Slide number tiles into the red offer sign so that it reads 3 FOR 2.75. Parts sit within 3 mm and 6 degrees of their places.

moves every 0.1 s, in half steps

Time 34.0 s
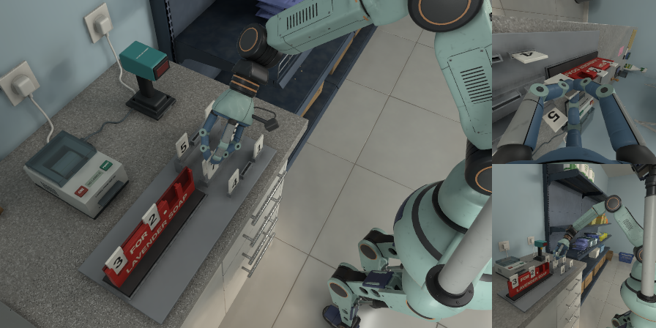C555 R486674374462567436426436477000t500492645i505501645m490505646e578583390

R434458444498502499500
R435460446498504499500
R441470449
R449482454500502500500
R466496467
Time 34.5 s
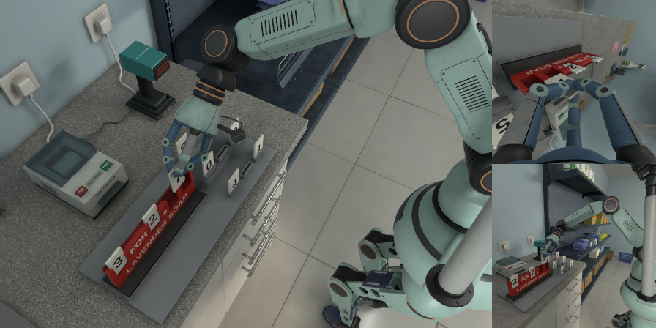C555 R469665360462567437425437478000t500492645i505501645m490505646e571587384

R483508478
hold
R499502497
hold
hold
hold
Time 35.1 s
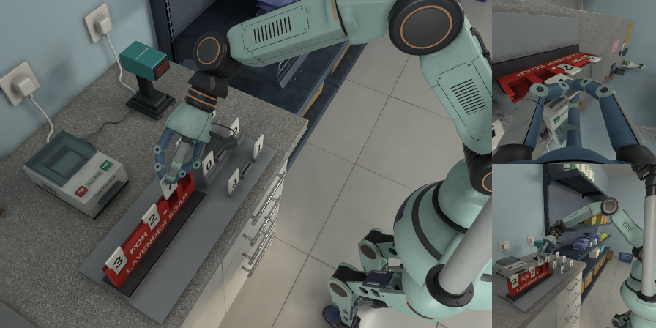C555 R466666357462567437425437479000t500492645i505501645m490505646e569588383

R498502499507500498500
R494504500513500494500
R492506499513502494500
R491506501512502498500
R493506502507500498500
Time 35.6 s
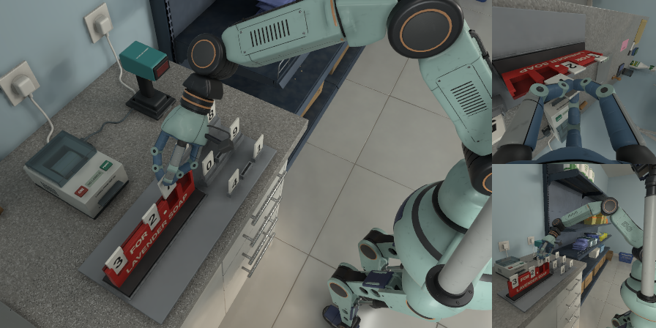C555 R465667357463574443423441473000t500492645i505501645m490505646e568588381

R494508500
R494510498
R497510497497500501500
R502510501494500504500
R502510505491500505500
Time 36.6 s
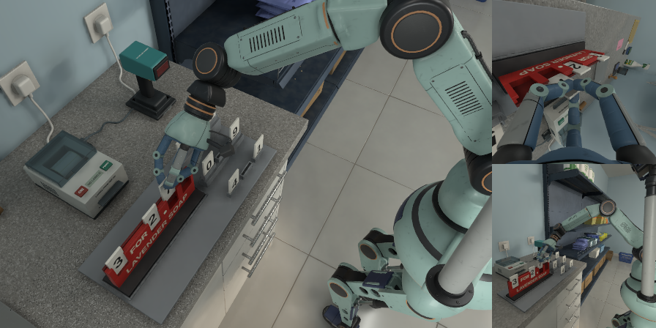C555 R465673358460568438426436478000t500492645i505501645m490505646e567591384

R501512498
R500510500
R500510500
R500512500
R500512500
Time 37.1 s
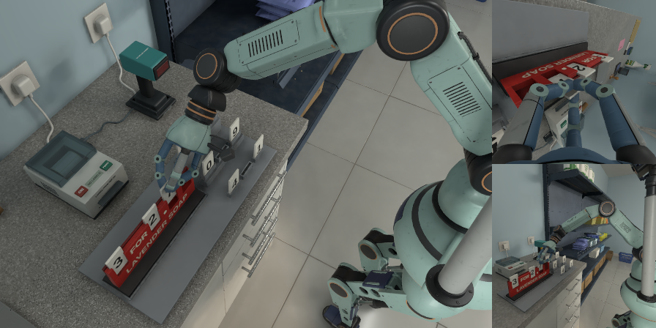C555 R465676358460568438426436478000t500492645i505501645m490505646e566592384

R500512500
R500512500
R502510501
R502510501
R500510500
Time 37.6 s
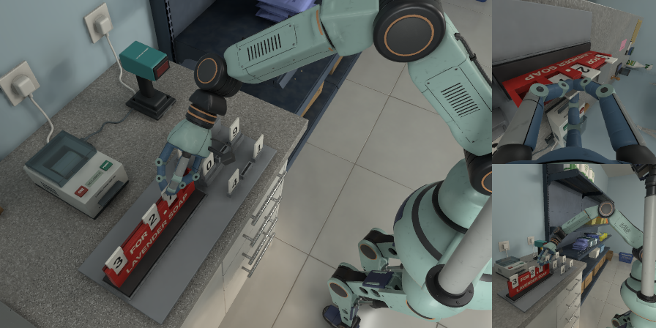C555 R465679358460568438426436477000t500492645i505501645m490505646e565593384

hold
R500500500
hold
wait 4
Rt500516490i479489484m524486483
R500498500t500507496i490495494m512493494
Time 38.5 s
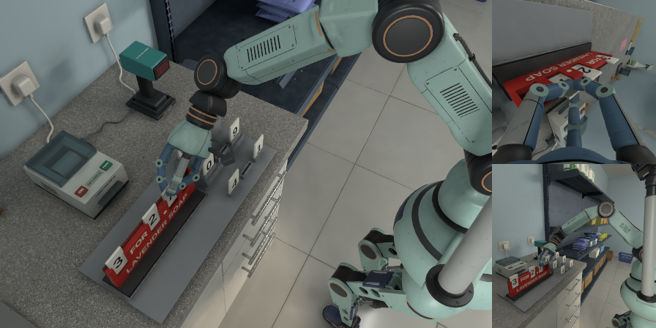C555 R465679358460568438426436477000t500492645i506501645m490506646e565593384

R500496500t500499500i501500500m499500500
R500496500t500497500i502501500m498501500
R501488503t500496500i504502500m497502499
R504478506t500488500i512508500m490506499
R507460514t500484501i517511501m485509499
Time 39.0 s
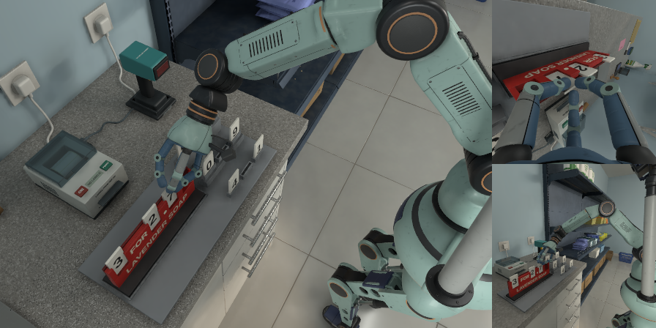C555 R466675359460568438426436478018t500483645i513506645m483509646e566592384

R512446524i514510501m489507500
R513446542498500499500t500493501i508506501m495503501
R515458560497500501500
R515482577497498503500t500499500
R514504585495496502500t500499500
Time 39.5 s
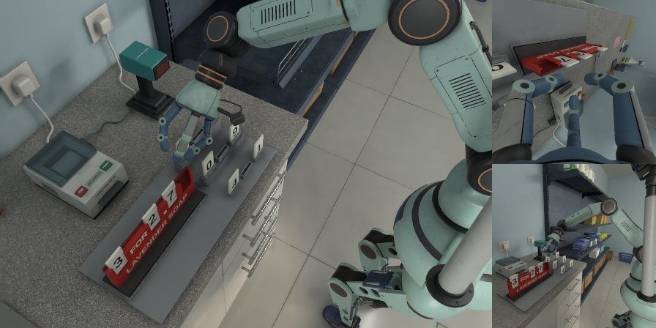C555 R470665375460566437427435478039t500473646i524513646m475514647e571588389

R511516591495496502500
R511520591494496504500
R512520584494496504500
R509516568
R507512548497498501500
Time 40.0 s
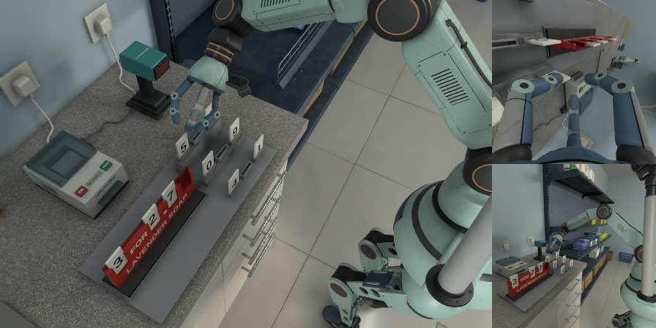C555 R473670396460562432430432479040t500472646i524513646m475514647e569596401

R505508530
hold
R501500503
hold
hold
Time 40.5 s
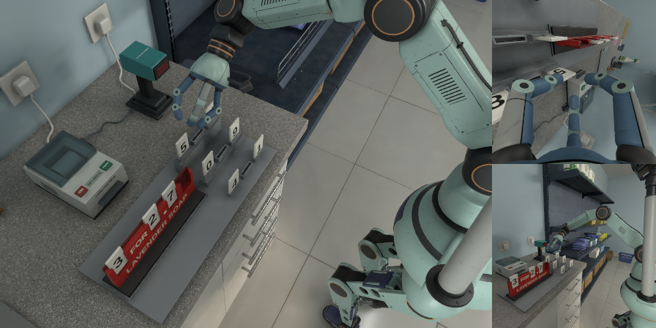C555 R473670399460561432430432479040t500472646i524513646m475514647e568597403

hold
R493510491t500505500i496498500m505497499
R488522482
R484534476t500505500m505497500
R481542473t500505500i496498500m504498500
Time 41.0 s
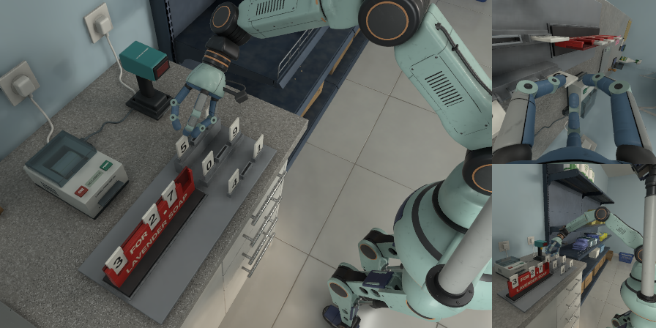C555 R471676395461561432430432479030t500478646i520512646m480511647e566599402

R485538479t500505500i496498500m504498500
R491528486t500505500i496498500m504498500
R496514494t500505500i496498500m504498500
Rt500505500i496498500m504498500
Rt500505500i496498500m504497500
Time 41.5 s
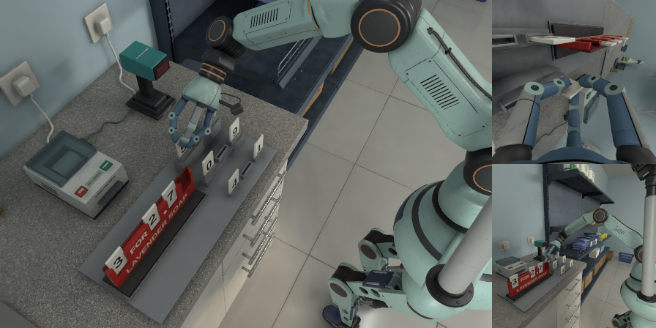C555 R469681392460561432430432479016t500486647i515509646m486508647e563602401

Rt500505500i496498500m504497500
Rt500505500i496498500m504497500
Rt500505500i496497500m505498500
Rt500505500i496497500m501500500
Rt500506499i496497500
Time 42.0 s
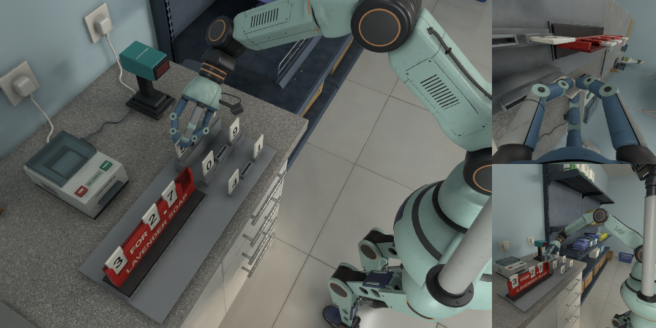C555 R469681392460561432430432479006t500491648i509505647m488508648e563602401

Ri495498500
Rt500504499i495498500
Rt500505497i495497497m507495496
R500498500t500513493i486491490m518489490
R500486500t500520487i478487481m526484481
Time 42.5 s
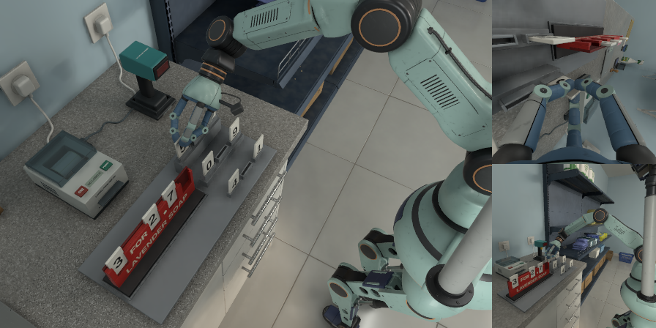C555 R469681392460561432430432479001t500494647i506504646m489507647e563602401

R501472498t500522486i476486479m528483479
R503454486t500521486
R507442471i477486481
R514436448
R520442428501502498500
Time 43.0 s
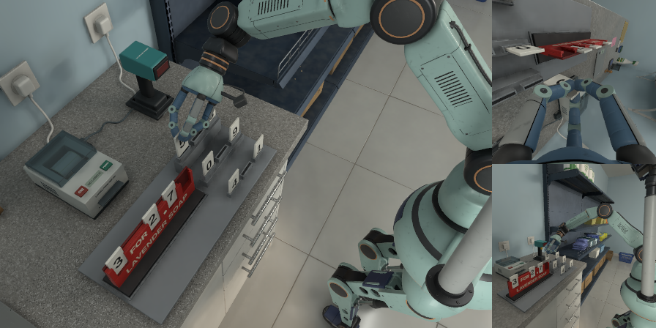C555 R471667384460562432430432479000t500495646i505503646m490507647e568594397

R519464415500506496500
R515492418500506496500
R507508440
R498514467
R495510485
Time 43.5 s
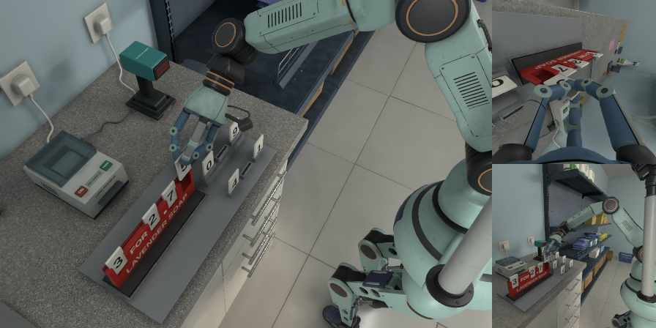C555 R473666368459563434428434482000t500495646i505503646m490507647e573586388

R497504497
hold
hold
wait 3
R501500503
hold
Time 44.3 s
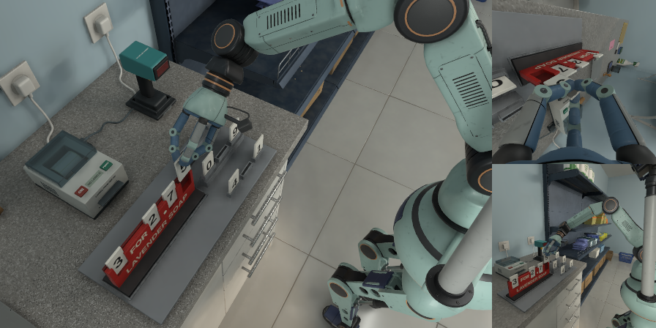C555 R473666368459563433428434482000t500495646i505503646m490507647e573587388

hold
hold
R498502499503502499500
R494504498510502497500
R494506498514502497500
R494506498514502497500
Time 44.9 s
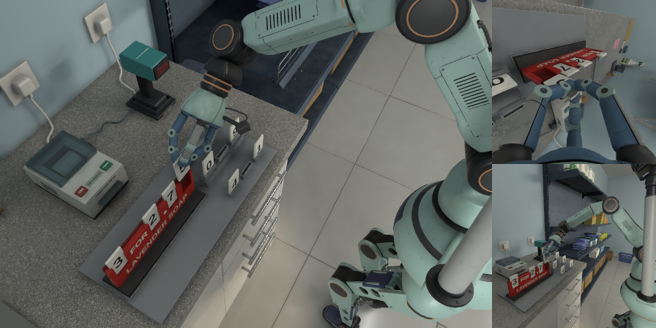C555 R472667368460567438426436479000t500495646i505503646m490507647e573586387

R494506500510500497500
R494506500
R494510500
R496510499
R498510499497500501500
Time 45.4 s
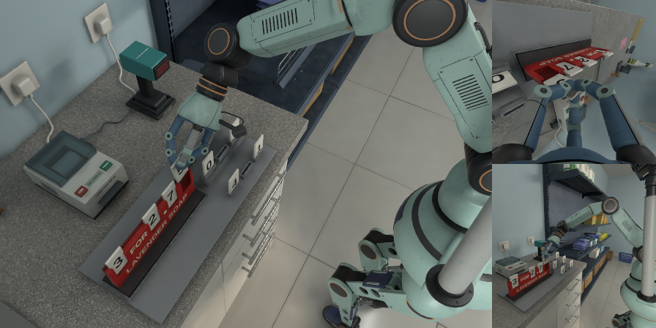C555 R471669368461570441426438476000t500495646i505503646m490507647e572587386

R501510503494502504500
R504510506491502505500
R506510507491500505500
R504510506491500505500
R501512503
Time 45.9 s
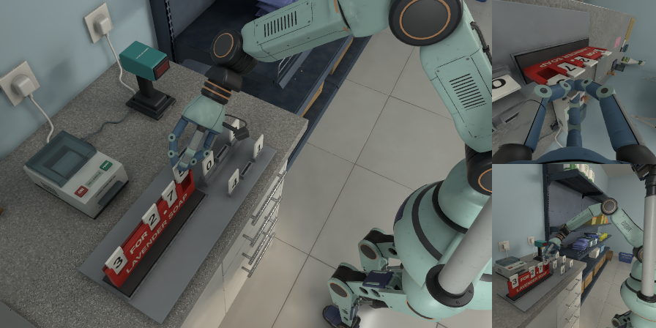C555 R471672369457564436428433481000t500495646i505503646m490507647e571588388

R502512501497500501500
R500510500
R500510500
R500512500
R500512500
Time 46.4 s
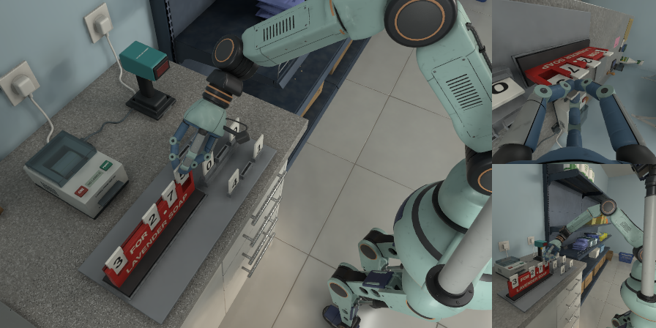C555 R471675369457563435429432482000t500495646i505503646m490507647e570589389

R500510500
R500510500
R500510500
R500510500
R500512500
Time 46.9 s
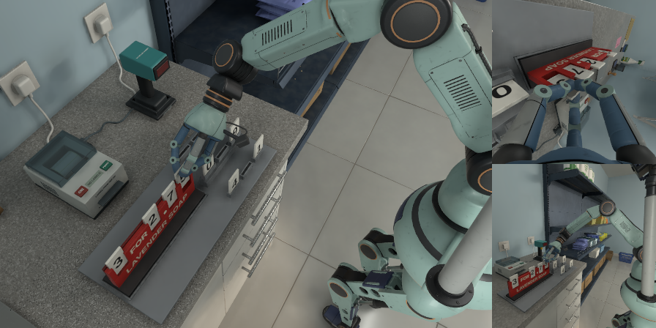C555 R471678369457563435429432482000t500495646i505503646m490507647e569590389

R500512500
hold
hold
hold
Rt500511494i487493491m514491491
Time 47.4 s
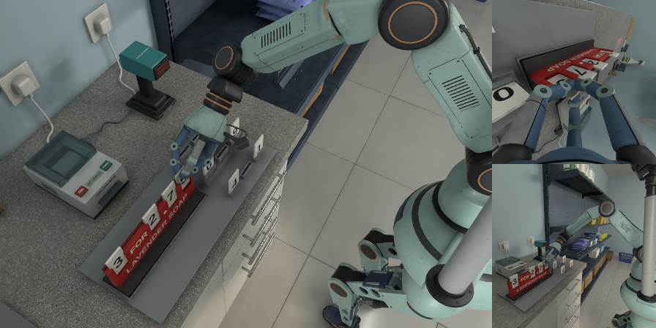C555 R471679369457563435429432482000t500495646i505503646m490507647e568591390

R500498500t500499500i499500500m501500500
R500496500t500498500i502501500m498501500
R502494501t500496500i503502500m497502500
R503488503t500489500i508505500m492504499
R505478509t500482499i516509500m483509498
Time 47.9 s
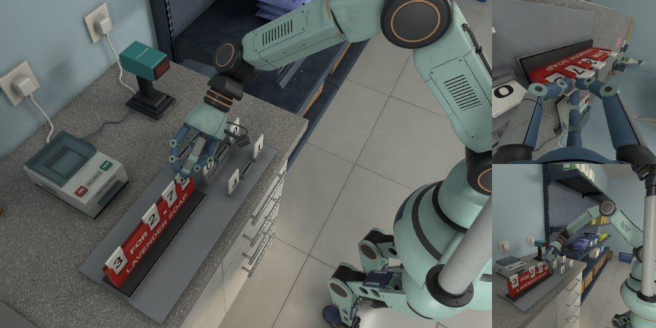C555 R472677369457563435429433482015t500486647i511507646m484510647e569590389

R511458515t500483500m488506500
R523442524m494503500
R539442533m500499500
R550448541
R554454543m501499500
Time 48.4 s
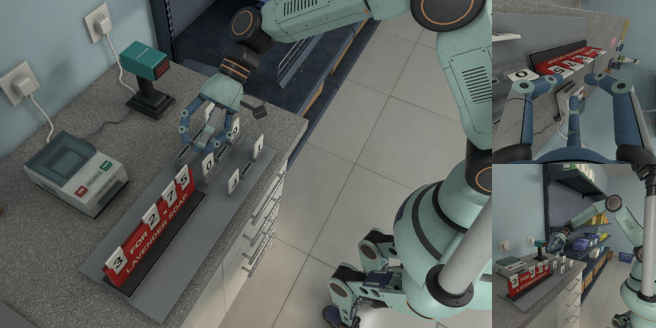C555 R481663378457563436429432482040t500472647i523513646m475514646e579583390

R551460540
R536474527
R523484518
R510492508
hold
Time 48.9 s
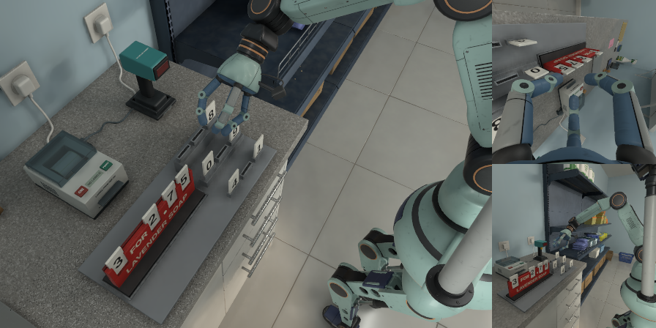C555 R489657384457563435429432482039t500472647i524514646m475514646e586578391

R500502500
hold
R500500500
hold
hold
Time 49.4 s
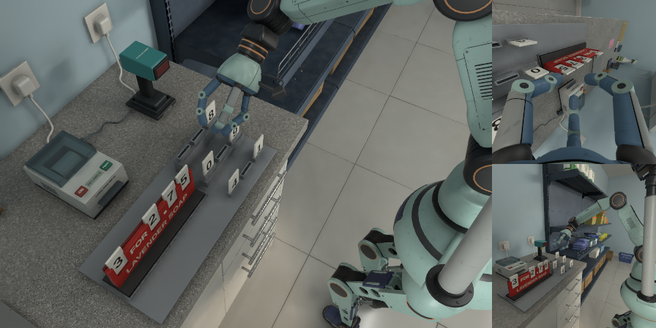C555 R489657384457563435429432482039t500472647i524514646m475514646e586578391

hold
hold
hold
hold
hold
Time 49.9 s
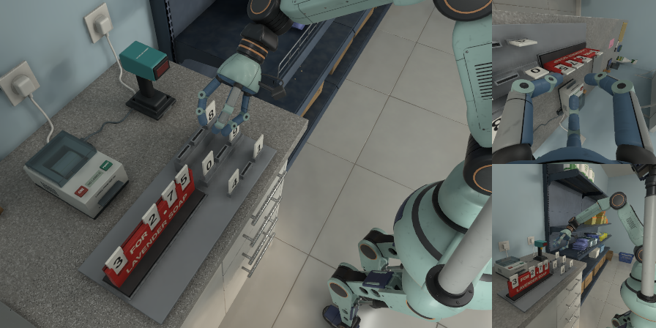C555 R489657384457563435429432482039t500472647i524514646m475514646e586578391

done
